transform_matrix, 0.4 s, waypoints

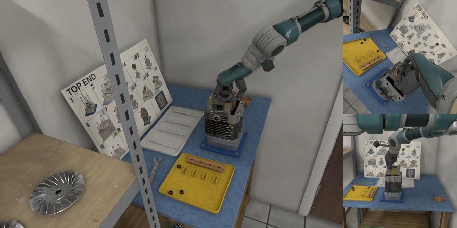R 475 -240 1001, 3 1 -100, 95 32 3, 1, tips 18 35 106, 19 58 107, 7 45 63, -10 43 56, -22 42 51. Base. Camera 308 440 1443, 41 -72 -57, -90 -43 -10
matrix: -0.317 0.948 0.032 0.475 0.948 0.317 0.012 -0.240 0.001 0.035 -0.999 1.001; gripper: 0.001; thumb: 0.018 0.035 0.106; index: 0.019 0.058 0.107; middle: 0.007 0.045 0.063; ring: -0.010 0.043 0.056; little: -0.022 0.042 0.051
base: 0.000 0.000 0.000

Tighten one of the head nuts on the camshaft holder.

matrix: 0.385 0.922 0.039 0.475 0.923 -0.385 -0.021 -0.243 -0.004 0.044 -0.999 1.001; gripper: 0.000; thumb: 0.018 0.040 0.103; index: 0.020 0.052 0.104; middle: 0.007 0.044 0.063; little: -0.021 0.041 0.051
